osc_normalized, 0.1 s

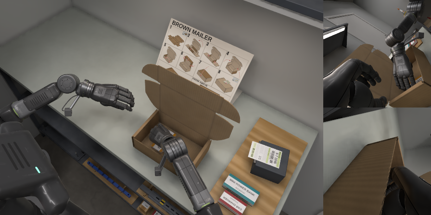R 512 1 872, 54 -1 -84, 7 100 3, 48, tips 15 14 124, 21 79 125, 4 75 125, -12 70 121, -28 73 109. L 474 147 1037, 43 -47 -77, -3 84 -54, 32, tips 15 -23 124, 21 -70 126, 4 -71 125, -13 -71 121, -27 -73 110. Base. Camera 15 -280 1832, 53 31 -79, 51 -86 1

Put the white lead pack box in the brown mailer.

[0.000, 0.000, 0.000, 0.000, 0.000, 0.000, -0.02, 0.000, -0.022, 0.000, 0.000, 0.020, 0.000, 0.000, 0.022, 0.003, 0.000, 0.006, 0.000, 0.000, 0.007, 0.000, 0.000, 0.000, 0.000, 0.000, 0.000, 0.000, 0.34, 0.000, 0.000, 0.000, 0.000, 0.000, 0.000, 0.000, 0.000, 0.000, 0.000, 0.000, 0.000, 0.000, 0.000, 0.000, 0.000, 0.000, 0.000]
